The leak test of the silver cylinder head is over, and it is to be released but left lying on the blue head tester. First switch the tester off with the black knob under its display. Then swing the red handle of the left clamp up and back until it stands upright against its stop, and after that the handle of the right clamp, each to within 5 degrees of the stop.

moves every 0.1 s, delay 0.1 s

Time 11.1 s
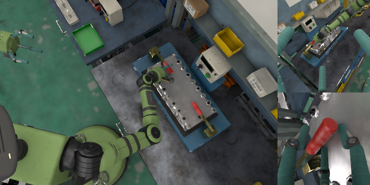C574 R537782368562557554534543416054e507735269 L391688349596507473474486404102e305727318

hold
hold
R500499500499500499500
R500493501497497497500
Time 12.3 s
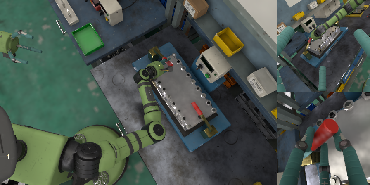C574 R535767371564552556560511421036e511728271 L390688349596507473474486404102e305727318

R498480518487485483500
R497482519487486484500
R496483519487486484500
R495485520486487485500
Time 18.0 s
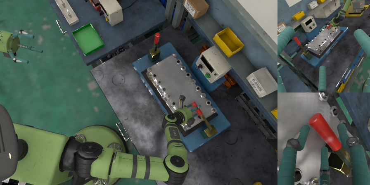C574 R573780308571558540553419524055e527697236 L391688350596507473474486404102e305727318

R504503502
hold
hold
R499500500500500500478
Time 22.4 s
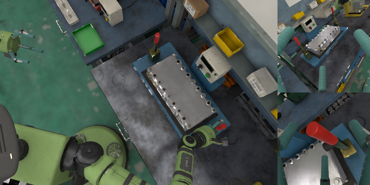C574 R588743277580548536540501408092e517675209 L391688349596507473474486404102e305727318

R458468483
R465470485
R478480490
hold
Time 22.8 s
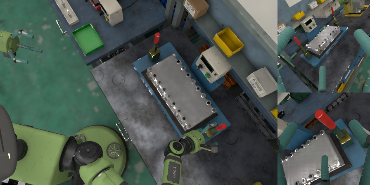C574 R574732271580548535540501408092e508665199 L391688349596507473474486404102e305727318

hold
hold
hold
R500500500
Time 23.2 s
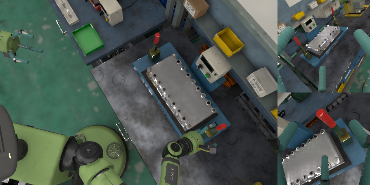C574 R572731271580548535540501408092e506663197 L391688349596507473474486404102e305727318

hold
hold
hold
hold
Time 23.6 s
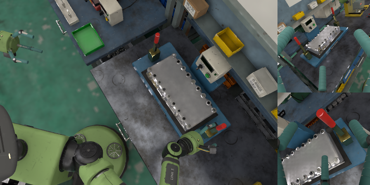C574 R572731271580548535540501408092e506663197 L391688349596507473474486404102e305727318

hold
hold
hold
hold
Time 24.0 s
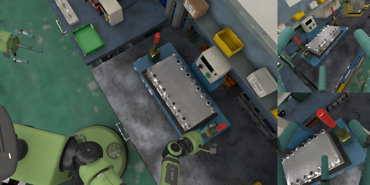C574 R572731271580548535540501408092e506663197 L391688349596507473474486404102e305727318

hold
hold
hold
hold
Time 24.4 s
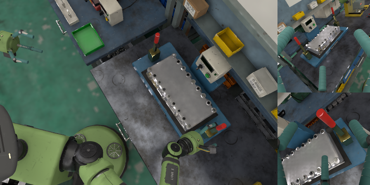C574 R572731271580548535540501408092e506663197 L391688349596507473474486404102e305727318

done
